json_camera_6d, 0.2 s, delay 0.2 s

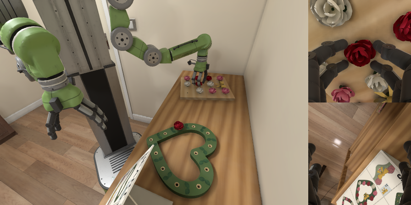R -234 77 445, 9 81 58, 98 -18 10, 126, tips 18 -74 147, 18 74 147, -18 74 147, -18 -74 147. L 298 -132 935, 8 81 59, 65 -49 58, 36, tips 18 27 146, 18 -25 146, -18 -26 146, -18 26 146. Base. Camera 512, -8 -81 -58
{"right": {"position": [-0.234, 0.077, 0.445], "rotation": [-0.183, -0.563, 0.806, 0.979, -0.177, 0.099], "gripper": 0.126, "thumb": [0.018, -0.074, 0.147], "index": [0.018, 0.074, 0.147], "middle": [-0.018, 0.074, 0.147], "ring": [-0.018, -0.074, 0.147]}, "left": {"position": [0.298, -0.132, 0.935], "rotation": [-0.754, -0.337, 0.564, 0.653, -0.487, 0.581], "gripper": 0.036, "thumb": [0.018, 0.027, 0.146], "index": [0.018, -0.025, 0.146], "middle": [-0.018, -0.026, 0.146], "ring": [-0.018, 0.026, 0.146]}, "base": [0.000, 0.000, 0.000]}

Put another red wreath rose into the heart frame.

{"right": {"position": [-0.234, 0.077, 0.445], "rotation": [-0.183, -0.563, 0.806, 0.979, -0.178, 0.099], "gripper": 0.126, "thumb": [0.018, -0.074, 0.147], "index": [0.018, 0.074, 0.147], "middle": [-0.018, 0.074, 0.147], "ring": [-0.018, -0.074, 0.147]}, "left": {"position": [0.296, -0.152, 0.921], "rotation": [-0.754, -0.338, 0.563, 0.652, -0.487, 0.581], "gripper": 0.017, "thumb": [0.019, 0.021, 0.145], "index": [0.018, -0.018, 0.145], "middle": [-0.018, -0.018, 0.145], "ring": [-0.018, 0.018, 0.145]}, "base": [0.000, 0.000, 0.000]}
